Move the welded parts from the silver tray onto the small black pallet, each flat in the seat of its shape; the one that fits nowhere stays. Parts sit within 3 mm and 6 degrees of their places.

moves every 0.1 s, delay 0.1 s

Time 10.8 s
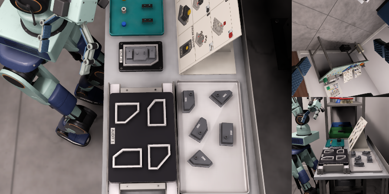C569 R444730364474568431579473444138e381652426

hold
R501500500
R504502502501502498500
R509506504504504494500
R516509507506506491500e508497492
R522512510508509487500e513495487
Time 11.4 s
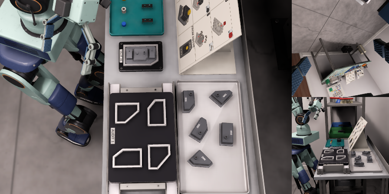C569 R447732365475572435574471440138e384651424

R530513512510513484500e517493487
R537514516512517481500e522493488
R545514519514520479500e526493489
R554512520515524477500e531492491
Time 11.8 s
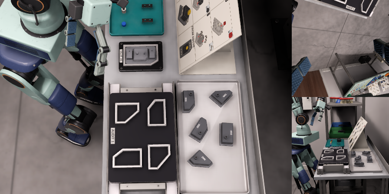C569 R461738371482586451551466421138e394647419

R562510519515527476500e536493494
R564508516513526478500
R561509511510521481500
R548512504507511486500e534497509
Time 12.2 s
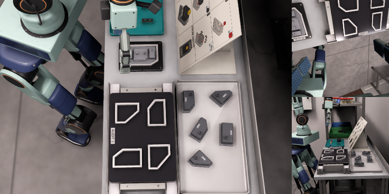C569 R487742379498596473506474404138e412644419

R532515498504503492500e526499508
R521517495503498495500e521500504
R517519495502496496500e519500501
R514520495502496497500
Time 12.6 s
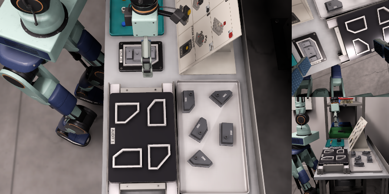C569 R501749378506598480498480402138e423644421

R513522495503496497500
R513522493503496497500
R513522493504497497500e517504488
R513522493504498496500e515504483
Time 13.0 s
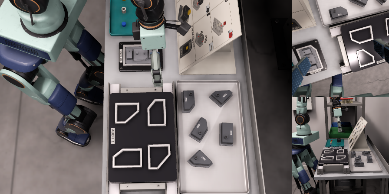C569 R507758375511598484503484401138e432645418

R513523491505498495500e514504480
R512521492505498494500e512504480
R511518494504499494500e508504481
R510516493504500494500e506505480
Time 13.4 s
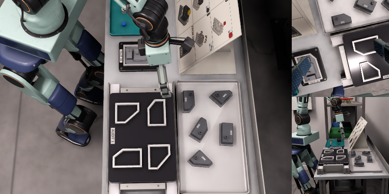C569 R512768372518598491505490401138e437647409

R510514492504500494500e504505479
R510510492503500494500e501505480
R509509492503501493500e499505481
R508507493503501494500e498504483
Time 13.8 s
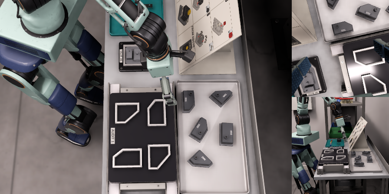C569 R517773369526596497504495400138e438650400

R507505493503501494500e497504484
R506503493502501495500e497504486
R505503494501501495500e496503488
R505502495501501496500
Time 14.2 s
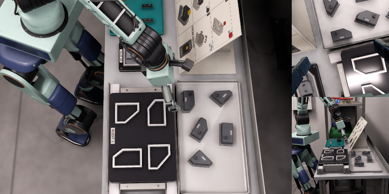C569 R520775366534594500502499400138e437651394

R503501497501501497500
R502500497
R501500499
hold
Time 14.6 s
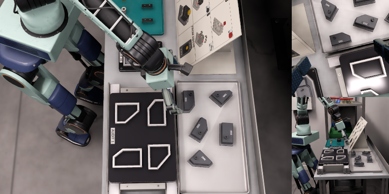C569 R521776364537593500501500400138e437652392

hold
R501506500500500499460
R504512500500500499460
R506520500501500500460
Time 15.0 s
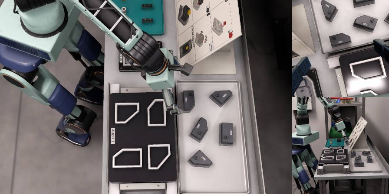C569 R521778364538593500501500400131e438653391

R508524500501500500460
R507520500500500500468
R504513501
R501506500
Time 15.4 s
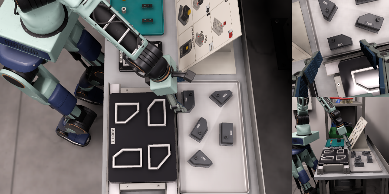C569 R524786364538593501502501400080e443657385

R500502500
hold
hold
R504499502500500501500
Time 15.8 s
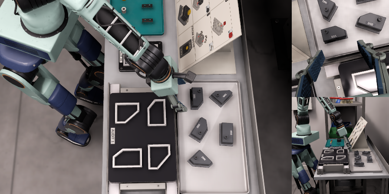C569 R524787364538593501501500400080e444657385

R510498503500500503500
R516497505500500506500
R518496507499501509500
R516496506499501507500
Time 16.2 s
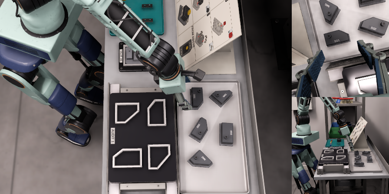C569 R530786366530595501501500400080e451658389

R511497505499500504500
R504499501
hold
R501500500500500500500
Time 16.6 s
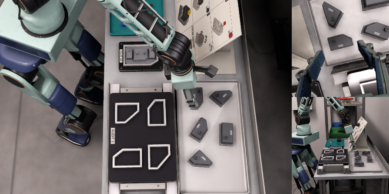C569 R533785367526596500501500400080e454658391

hold
hold
R502510500
R504519499501501500500
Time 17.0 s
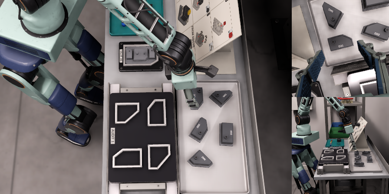C569 R533787367526596500501500400080e455659390

R505522499
R504518500500500500500
R504513501
R503508500
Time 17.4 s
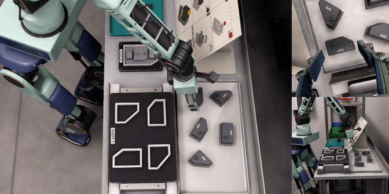C569 R535795367526597501500501400080e461663387

R501504499
hold
hold
R500500500500500500474
hold
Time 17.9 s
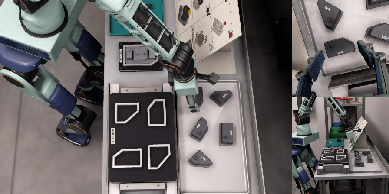C569 R536796367526597500500500400080e461664387

hold
hold
hold
hold
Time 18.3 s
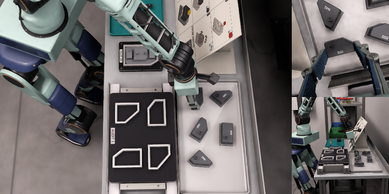C569 R536796367526597500500500400064e461664387

hold
hold
R500491501500501500500
R500482501500503500500
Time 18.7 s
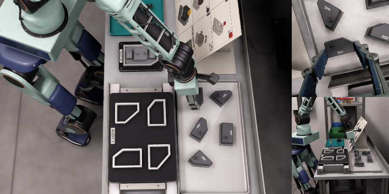C569 R536796367526597500500500400064e460663387

R500480501500508500500
R500483501500515500500
R500486501500518501500
R499489502500518501500
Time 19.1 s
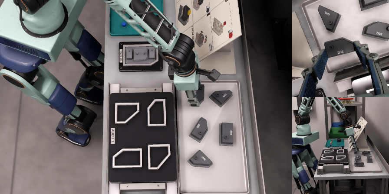C569 R536788368526596496484500401064e459659395

R499490501500519500500
R499491501500519500500
R499490501500519500500
R499491501500518500500
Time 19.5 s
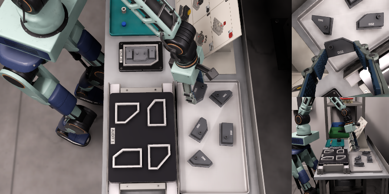C569 R535783368524597489457501410064e459657403

R499491500500518500500
R498492499500518501500
R498492500500519501500
R498492500500519500500
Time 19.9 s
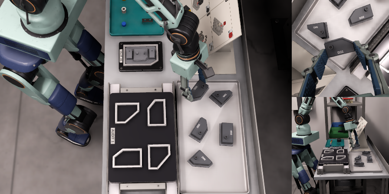C569 R535779368519597483434500425064e460656410

R497492499499519500500
R496492498500518500500
R496492498500518500500
R495493498500519500500
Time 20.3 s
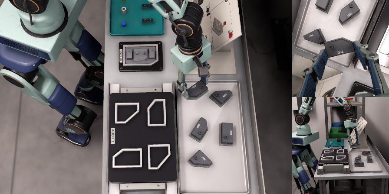C569 R533776367514597478415500447063e461655414

R495494497500519500500
R495495497500519500500
R495496497500518501500
R495496497500518501500
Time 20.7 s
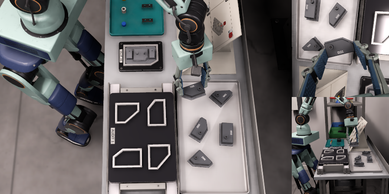C569 R531773366508597475404501473063e462656417

R494497496500518500500
R493497496500519500500
R493497496500519500500
R494498496500518500500
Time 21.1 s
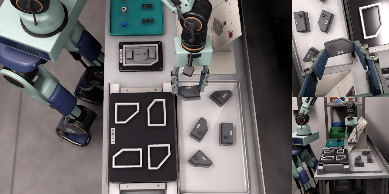C569 R528772365500597474400500501063e464657419

R494499495500518500500
R493499495500518500500e505504498
R493500495500519500500
R493500495500519500500
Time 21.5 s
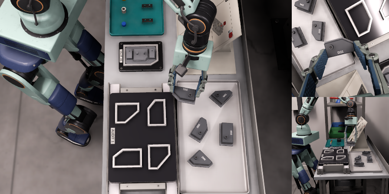C569 R525771363493597475404500529063e466658419

R494500496500518500500
R493500495500519501500
R493501494500518501500
R493501494500518500500
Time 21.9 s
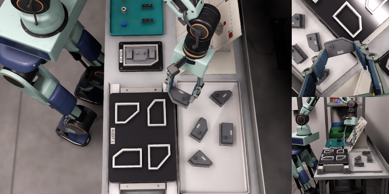C569 R522771361486597478416500554063e470661419

R492501495500519500500
R493500495500519500500
R493501494500519500500
R493501494500518500500
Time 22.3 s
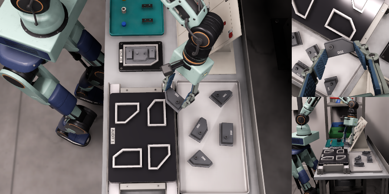C569 R519772358480597483435500576063e472663418

R493501494500518500500
R492501494500519500500
R492501494500519500500
R492501494500518500500
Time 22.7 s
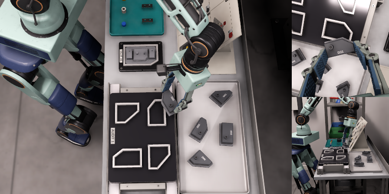C569 R516772356476597489459500591063e475665416

R492502494500518500500
R491502494500519500500
R490502493500518500500
R488504492500516500500
